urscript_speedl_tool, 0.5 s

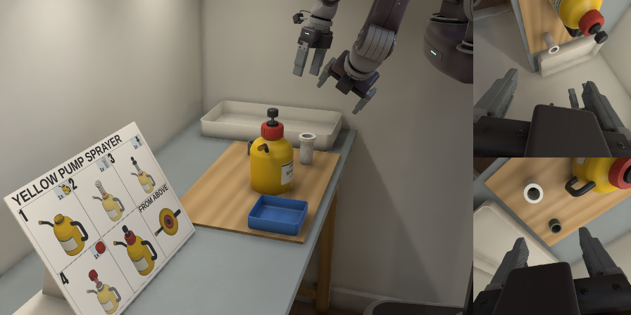R 201 396 1567, -22 97 -3, -65 -17 -74, 74. L 246 377 1269, -14 69 71, -78 -52 35, 94. Camera 694, 0 39 92, 100 0 0

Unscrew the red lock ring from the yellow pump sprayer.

speedl(in_tool([-0.022, 0.067, 0.182, 0.00, 0.76, 1.49]), a=5) # right
rq_move(87) # right
speedl(in_tool([0.015, 0.077, 0.087, 0.61, -0.35, 1.66]), a=5) # left
rq_move(0) # left
